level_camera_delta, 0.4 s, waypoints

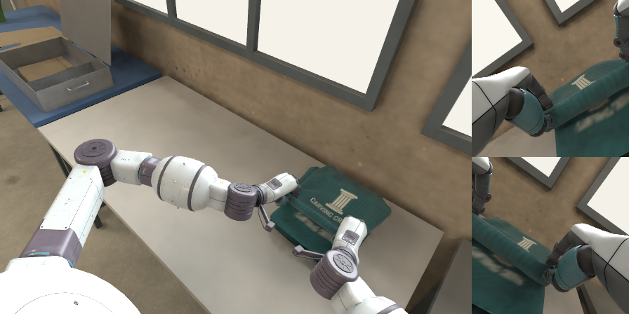R 353 786 507, 32 86 40, 53 -51 67, 0, tips 26 51 151, 30 72 155, 6 64 152. L 201 785 658, 38 86 34, -64 51 -57, 3, tips 16 -50 151, 27 -72 154, 7 -74 155. Base. Camera 1709, 2 68 74, 100 -3 0

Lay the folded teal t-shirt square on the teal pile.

R482523481498500501500t501531485i499473488m501493496 L482522481499500502497t510468486i502524490m500514493 B500500500
